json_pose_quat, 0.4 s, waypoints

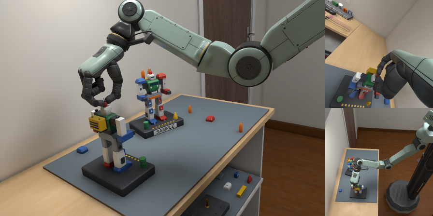R 702 309 237, 1 6 -100, 28 96 6, 0, tips 23 41 129, 28 66 132, 8 54 77, -13 52 68. Base. Camera 137 724 476, 61 -71 -36, -78 -62 -8
{"arm": {"position": [0.702, 0.309, 0.237], "rotation": [0.001, 0.143, 0.989, 0.030], "gripper": 0.000, "thumb": [0.023, 0.041, 0.129], "index": [0.028, 0.066, 0.132], "middle": [0.008, 0.054, 0.077], "ring": [-0.013, 0.052, 0.068]}, "base": [0.000, 0.000, 0.000]}

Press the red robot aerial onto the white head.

{"arm": {"position": [0.702, 0.311, 0.239], "rotation": [0.002, 0.142, 0.989, 0.030], "thumb": [0.024, 0.053, 0.123], "index": [0.027, 0.054, 0.125]}}
